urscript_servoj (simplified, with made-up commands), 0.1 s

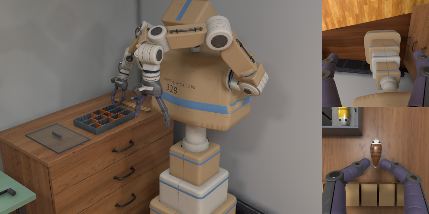R joints 69 145 -135 90 -12 37 139, -93 -633 20, 43 -1 -91, -3 -100 0, 17, tips 0 -17 146, 0 16 146. L joints 143 -5 -125 77 -63 58 -100, 401 81 294, 0 0 -100, 0 -100 0, 126, tips 0 75 146, 0 -74 147. Torso joints 462. Base. Camera 1351 921 856, -71 -59 -38, -64 77 0
right: servoj([1.2041, 2.5243, -2.3510, 1.5637, -0.2108, 0.6491, 2.4219])
right: rq_move(221)
right: set_thumb([0.000, -0.017, 0.146])
right: set_index([0.000, 0.016, 0.146])
left: servoj([2.4889, -0.0948, -2.1891, 1.3408, -1.1042, 1.0146, -1.7485])
left: rq_move(0)
left: set_thumb([0.000, 0.075, 0.146])
left: set_index([0.000, -0.074, 0.147])
set_torso([0.462])
set_base([0.000, 0.000, 0.0000])

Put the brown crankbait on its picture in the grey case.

right: servoj([1.2137, 2.5203, -2.3583, 1.5614, -0.2113, 0.6397, 2.4189])
right: rq_move(218)
right: set_thumb([0.000, -0.018, 0.146])
right: set_index([0.000, 0.017, 0.146])
